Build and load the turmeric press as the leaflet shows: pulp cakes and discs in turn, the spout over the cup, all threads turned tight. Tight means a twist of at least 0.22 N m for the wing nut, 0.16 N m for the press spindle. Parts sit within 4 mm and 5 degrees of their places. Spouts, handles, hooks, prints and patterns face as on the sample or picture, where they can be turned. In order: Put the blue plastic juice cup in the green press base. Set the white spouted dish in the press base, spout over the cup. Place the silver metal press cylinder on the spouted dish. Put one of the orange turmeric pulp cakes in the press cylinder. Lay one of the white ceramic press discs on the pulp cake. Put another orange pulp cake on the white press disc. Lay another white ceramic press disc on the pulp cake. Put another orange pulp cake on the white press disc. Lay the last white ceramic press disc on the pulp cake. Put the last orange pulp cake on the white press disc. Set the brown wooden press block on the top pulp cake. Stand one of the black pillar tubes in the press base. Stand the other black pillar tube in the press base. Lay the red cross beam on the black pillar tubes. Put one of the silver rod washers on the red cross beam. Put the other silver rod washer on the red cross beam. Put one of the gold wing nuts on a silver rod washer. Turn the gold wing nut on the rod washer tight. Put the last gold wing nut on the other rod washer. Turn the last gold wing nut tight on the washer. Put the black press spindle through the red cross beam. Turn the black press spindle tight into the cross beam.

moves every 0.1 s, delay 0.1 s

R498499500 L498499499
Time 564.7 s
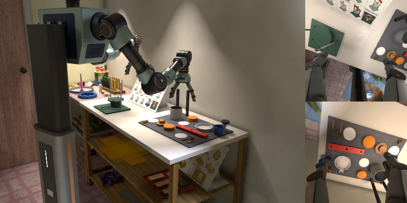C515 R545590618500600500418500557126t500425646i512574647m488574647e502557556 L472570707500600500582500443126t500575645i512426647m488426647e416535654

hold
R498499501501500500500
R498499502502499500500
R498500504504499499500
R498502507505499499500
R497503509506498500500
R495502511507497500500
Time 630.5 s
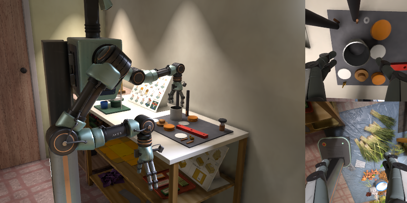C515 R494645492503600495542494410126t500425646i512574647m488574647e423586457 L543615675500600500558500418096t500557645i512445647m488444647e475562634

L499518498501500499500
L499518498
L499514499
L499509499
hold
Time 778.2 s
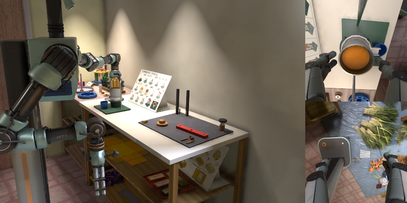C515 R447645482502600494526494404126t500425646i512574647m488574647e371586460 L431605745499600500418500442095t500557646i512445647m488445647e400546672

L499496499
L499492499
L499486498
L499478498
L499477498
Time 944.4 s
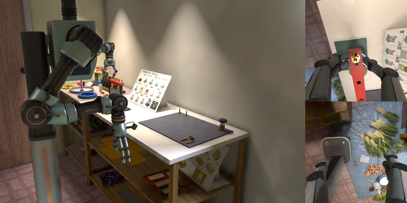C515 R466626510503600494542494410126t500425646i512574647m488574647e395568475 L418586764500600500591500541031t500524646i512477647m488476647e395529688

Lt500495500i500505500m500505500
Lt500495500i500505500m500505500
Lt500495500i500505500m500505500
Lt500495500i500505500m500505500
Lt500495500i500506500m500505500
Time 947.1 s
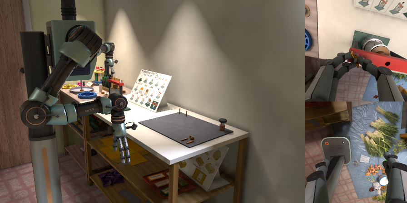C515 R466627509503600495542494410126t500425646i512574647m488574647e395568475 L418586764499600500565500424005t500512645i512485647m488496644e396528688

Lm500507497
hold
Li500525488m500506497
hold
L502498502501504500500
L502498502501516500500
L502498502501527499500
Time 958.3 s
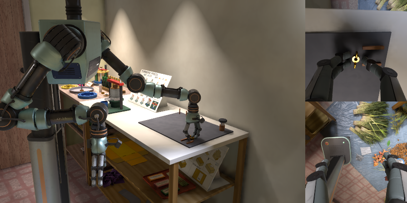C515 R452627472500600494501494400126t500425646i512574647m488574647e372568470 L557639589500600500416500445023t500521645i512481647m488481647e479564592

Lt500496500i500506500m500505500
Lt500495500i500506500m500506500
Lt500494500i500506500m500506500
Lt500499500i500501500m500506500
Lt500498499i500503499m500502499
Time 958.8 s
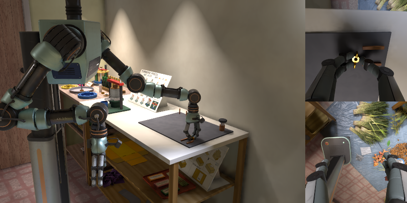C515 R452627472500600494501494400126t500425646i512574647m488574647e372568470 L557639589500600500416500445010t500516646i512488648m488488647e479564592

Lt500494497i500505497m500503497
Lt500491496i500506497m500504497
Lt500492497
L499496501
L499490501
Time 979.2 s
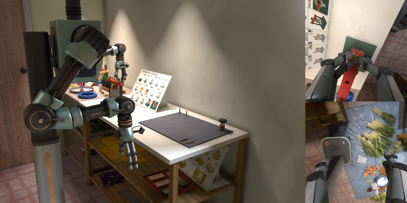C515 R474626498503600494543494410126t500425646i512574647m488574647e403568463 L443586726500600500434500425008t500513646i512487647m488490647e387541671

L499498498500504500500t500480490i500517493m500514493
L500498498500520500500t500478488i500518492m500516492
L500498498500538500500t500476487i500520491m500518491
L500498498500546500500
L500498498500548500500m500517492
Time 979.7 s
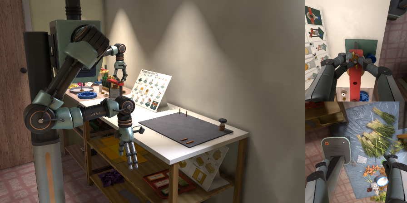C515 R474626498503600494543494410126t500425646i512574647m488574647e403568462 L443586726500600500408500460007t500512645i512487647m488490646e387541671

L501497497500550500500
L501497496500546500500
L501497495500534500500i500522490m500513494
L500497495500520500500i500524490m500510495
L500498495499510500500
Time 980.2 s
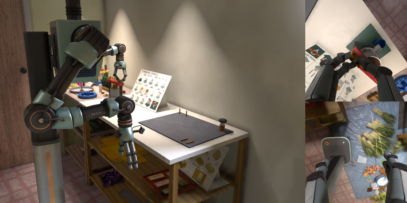C515 R474626498503600494543494410126t500425646i512574647m488574647e403568462 L443586727500600501404500526006t500512645i512484647m488496644e387541671

L500498495499504500500i500525488m500507496
hold
hold
L500497494500505500500
L500497494500509500500
L500498494500512500500i500526488m500506497
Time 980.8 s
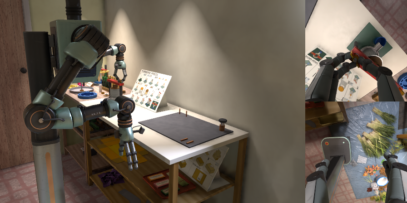C515 R474626498503600494543494410126t500425646i512574647m488574647e403568462 L443586727500600500405500532006t500512645i512484647m488496644e387540671

L500498494500512500500
L500497494500509500500
hold
Li500527487m500503499
Lm500501500
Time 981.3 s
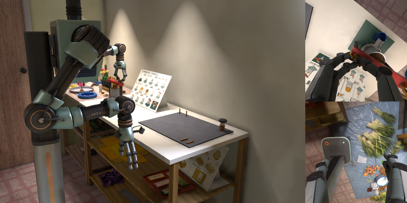C515 R474626498503600494543494410126t500425646i512574647m488574647e403568462 L444586727501600500410501544005t500512645i512483647m488498643e387540671

L499498493
L499498493499505500500
L499498493499509500500
L499498493500511501500
L499498493500512501500
Li500527488m500499500
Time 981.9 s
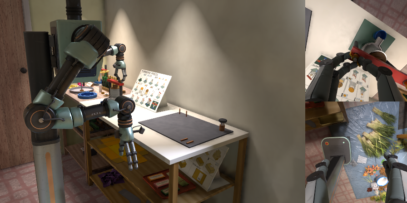C515 R474626498503600494543494410126t500425646i512574647m488574647e403568462 L444586727501600501415500553005t500512645i512483647m488498643e387540671

L499498493499504500500i500526489
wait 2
Lt500482491i500521492
Lt500494497i500507498
Lt500501500i500499500
Lt500502500i500498500m500498500
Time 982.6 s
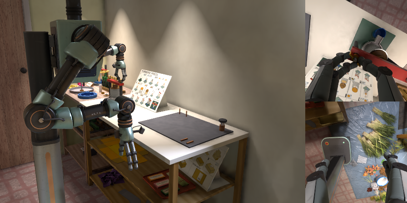C515 R474626498503600494543494410126t500425646i512574647m488574647e403568462 L444586727501600500418501557007t500514645i512482648m488498643e387540671

Lt500502500i500497500m500496501
Lt500503500i500496500m500493501
Lt500507499i500493499m500481503
Lt500508500m500477504
L498499497t500505500i500499499m500476504
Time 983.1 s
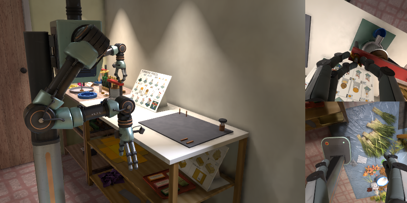C515 R474626498503600494543494410126t500425646i512574647m488574647e403568462 L444586726501600500418501558017t500519646i512477648m488494643e387540671

Lt500501500i500503499m500489502
L500499500m500499501
L500495499m500504500
L500489498
L499481498i500501500
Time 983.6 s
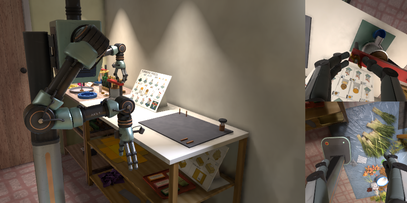C515 R474626498503600494543494410126t500425646i512574647m488574647e403568463 L443585726501600500418501558030t500523645i512477646m488476647e387540671

L499476498
L499479499
L499485499
L500493499
hold
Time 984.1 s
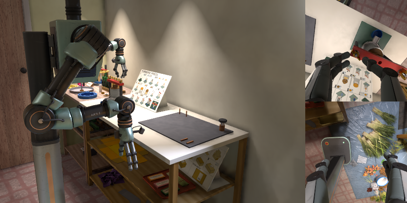C515 R474627498503600494543494410126t500425646i512574647m488574647e403568463 L443576726501600500418501558029t500523645i512478646m488477647e387537673

hold
L499498498
Lt500505500i500496500m500496500
Lt500513500i500487500m500488500
Lt500515500i500485500m500485500
hold
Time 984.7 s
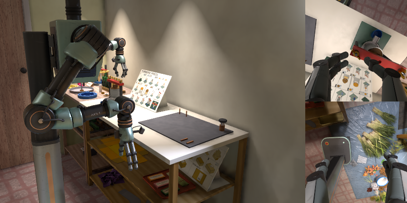C515 R474626498503600494543494410126t500425646i512574647m488574647e403568463 L443576726501600500418501558048t500533645i512468647m488468647e387537673

hold
hold
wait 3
B501500495
B502500487
B503501477
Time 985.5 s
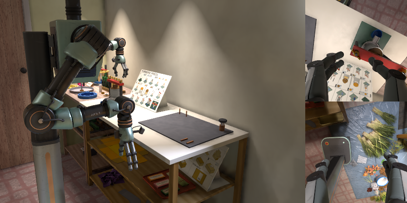C515 R474626497503600494542494409126t500425646i512574647m488574647e402568463 L445576726501600500419501558059t500539645i512463646m488462647e390537673

B504501468
B505502460
B507502451
B508502444
B508502437
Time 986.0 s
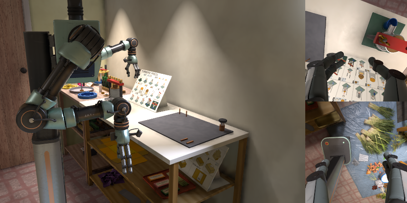C515 R470626490502600494528494404126t500425646i512574647m488574647e393568466 L474576720501600500428501569059t500539645i512463646m488462647e414537676

B509502431
B510502425
B511502422
B510502420
B511502418
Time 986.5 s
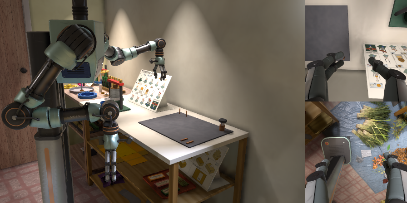C515 R459626477500600494502494400126t500425646i512574647m488574647e378568475 L525576697500600500449501586059t500539645i512463646m488462647e456537671

B511502418
B511502418
B510502419
B510503422
B510503426
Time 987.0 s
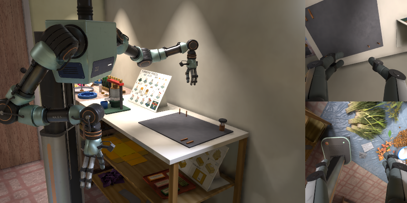C515 R445627467499600494475494403126t500425646i512574647m488574647e368568486 L568576662500600499475501597059t500539645i512463646m488462647e491537657

B510502430
B509501438
B507502443
B506502453
B505501460
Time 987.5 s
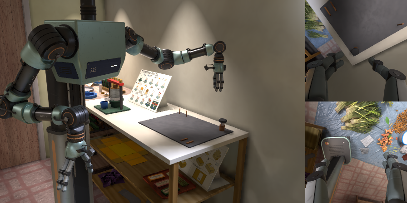C515 R431627462497600495451494413126t500425646i512574647m488574647e360568500 L598576620500600500499500600060t500539645i512463646m488462647e522537635

B504501469
B503501478
B502501487
hold
hold
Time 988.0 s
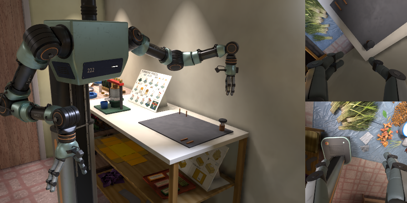C515 R424627461497600495442494419126t500425646i512574647m488574647e358568506 L607576601500600500510500599060t500539645i512463646m488462647e533537623

hold
hold
hold
hold
L499501501500497500500
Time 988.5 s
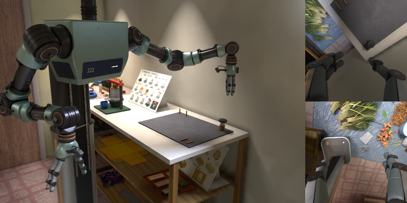C515 R424626462497600495442494418126t500425646i512574647m488574647e358568506 L607576601500600499510501600060t500539645i512463646m488462647e533537623

L499504503500493500500
L499508505500488500500
L499511507500483500500
L499513508500481500500
L499513508500481500500
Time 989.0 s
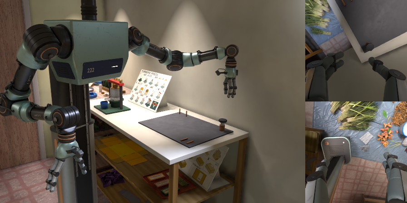C515 R424626462497600495442494418126t500425646i512574647m488574647e358568506 L608581604500600499489501599060t500539645i512463646m488462647e533537624

L499513508500481499500
L499513508500481499500
L499513508500480500500
L499514507500481500500
L499514507501481500500
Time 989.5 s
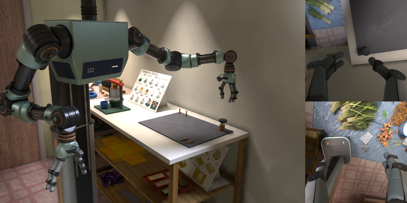C515 R424626462497600495442494418126t500425646i512574647m488574647e358568506 L608589608500600499452501588060t500539645i512463646m488462647e531539626

L499514508501481500500
L499513508500481500500
L499513508500481500500
L500513508500481500500
L500513508500481499500
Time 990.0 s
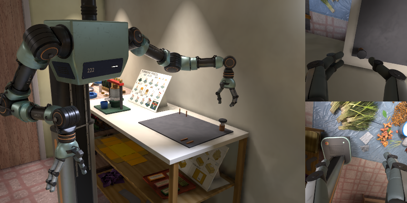C515 R424626462497600495442494418126t500425646i512574647m488574647e358568506 L608598613500600500424500565060t500539645i512463646m488462647e530541625

L499513508500481499500
L499514508500480500500
L499514508500480500500
L500513507500481500500
L500513508500481500500
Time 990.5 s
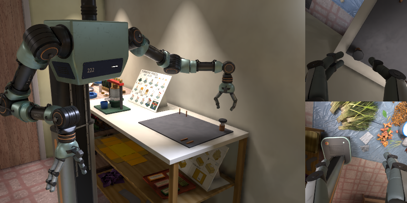C515 R424626462497600495442494418126t500425646i512574647m488574647e358568506 L609605617500600499406500534060t500539645i512463646m488462647e529543624

L500513508501481500500
L499513508501481500500
L499514507500481499500
L499513508500481499500
L499513508500482500500
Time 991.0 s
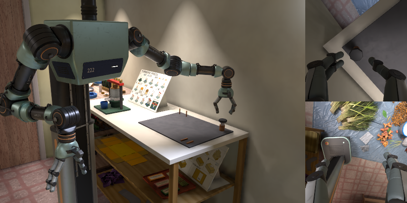C515 R424627462497600495442494418126t500425646i512574647m488574647e358568506 L609614622500600500400500498060t500539645i512463646m488462647e530545622

L500509505500487500500
L499505503500491500500
L499502502501495500500
hold
hold
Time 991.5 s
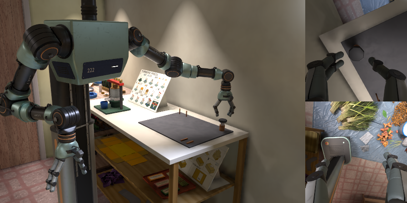C515 R424626462497600495442494418126t500425646i512574647m488574647e358568506 L609617624500600500401500483060t500539645i512463646m488462647e531546620

hold
L499503500500499499500
L498508500
L498513499499499500500
L498516499500499500500
L499514499500499500500
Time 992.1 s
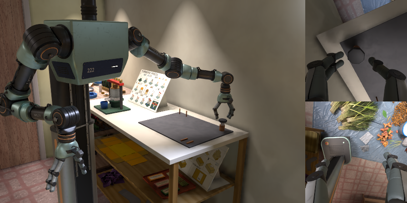C515 R424626462497600495442494418126t500425646i512574647m488574647e358568506 L609621624500600499402500482060t500539645i512463646m488462647e531547618

L499511500
L499505500
hold
hold
hold
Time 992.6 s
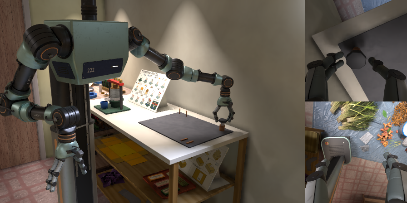C515 R424626462497600495442494418126t500425646i512574647m488574647e358568506 L609626623500600500402500481060t500539645i512463646m488462647e532548615

hold
hold
L500498501
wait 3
Lt500495500i500505500m500505500
hold
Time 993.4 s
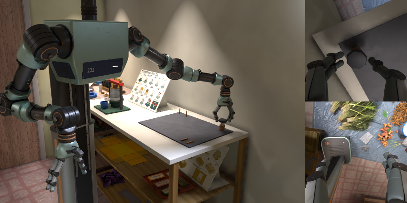C515 R424626462497600495442494418126t500425646i512574647m488574647e358568506 L609626624500600500402500481059t500539645i512463646m488462647e533548614

Lt500495500i500505500m500505500
Lt500495500i500505500m500505500
Lt500495500i500505500m500505500
Lt500501500i500505500m500505500
Lt500501500i500505500m500505500
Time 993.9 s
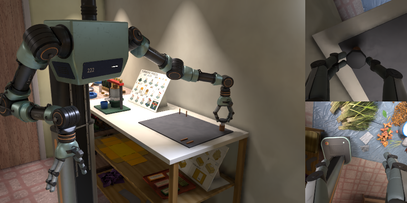C515 R424626462497600495442494418126t500425646i512574647m488574647e358568506 L609626624500600500402500481045t500532646i512470647m488470647e533548614

Li500499500m500505500
Li500499500m500505500
Li500501500m500501500
Lt500492499i500507499m500505499
Lt500485497i500511498m500509497
Lt500482495i500513497m500513496
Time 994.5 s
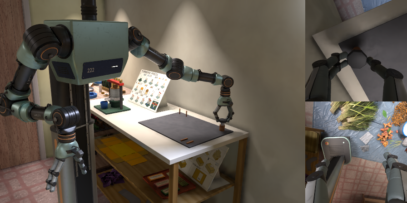C515 R424626462497600495442494418126t500425646i512574647m488574647e358568506 L609626624500600500402500481043t500533646i512473647m488474647e533548614

hold
L499496499t500483495i500514496m500514496
L499491499
L498485500
L498480500
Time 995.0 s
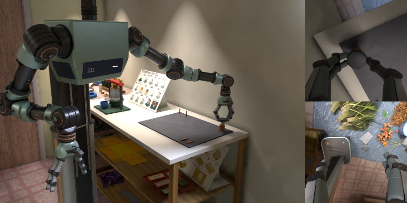C515 R424626462497600495442494418126t500425646i512574647m488574647e358568506 L609623624500600500402500481041t500531645i512473646m488474647e532547617

L498476500
L498473499
L499466498500501500500
L499457497500502500500
L498449496500503500500
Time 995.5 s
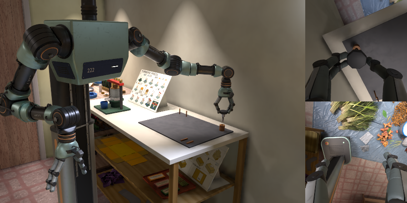C515 R424626462497600495442494418126t500425646i512574647m488574647e358568506 L609609623500600500402500482041t500531645i512473646m488474647e530544622

L497447495500503500500
L498445494500503500500
L498446494499503500500
L498449495499503500500
L498456496500503500500
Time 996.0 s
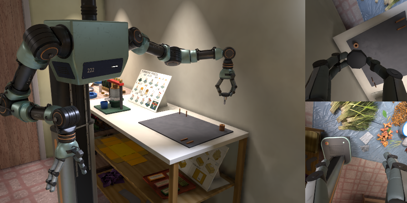C515 R424626462497600495442494418126t500425646i512574647m488574647e358568506 L609579620501600500401500488041t500531645i512473646m488474647e530530631

L498467496
L499477497500501500500
L499488499
L498494500
hold
